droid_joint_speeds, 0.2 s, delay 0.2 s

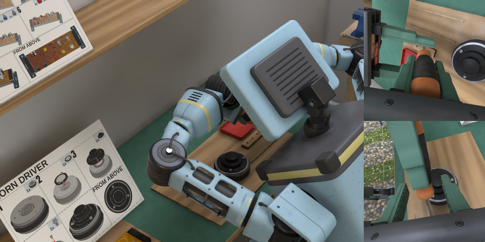R joints 126 60 -77 120 125 -57 -34, 441 -112 201, 0 79 -62, 100 0 0, 50. L joints 142 18 -86 102 -67 61 -94, 440 -94 221, 0 -57 -82, -2 82 -57, 29. Torso joints 312. Base. Camera -456 1145 1360, 55 -58 -60, -76 -64 -7

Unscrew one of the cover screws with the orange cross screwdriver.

[0.08, 0.15, 0.18, -0.14, 0.25, -0.32, -0.12, 0.54, 0.00, 0.00, 0.00, 0.00, 0.00, 0.00, 0.00, 1.00, 0.000, 0.000, 0.000, 0.00]
